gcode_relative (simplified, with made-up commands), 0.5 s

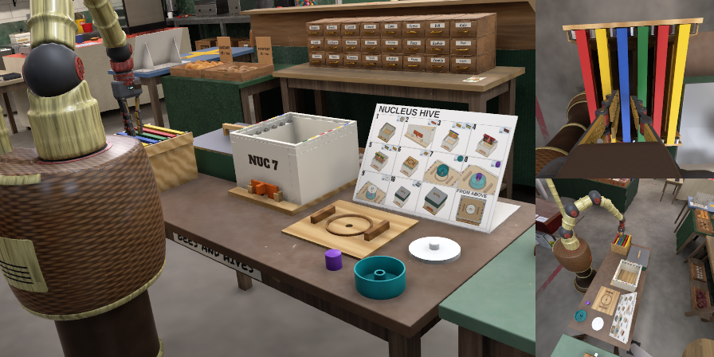R 571 368 209, -1 0 -100, 97 -26 -1, 23. Base. Camera -771 -1105 676, 77 54 -35, 53 -84 -12

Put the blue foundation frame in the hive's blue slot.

G91 G1 X0.2 Y-1.0 Z-15.8 A0.1 B0.6 C0.0 S9.2
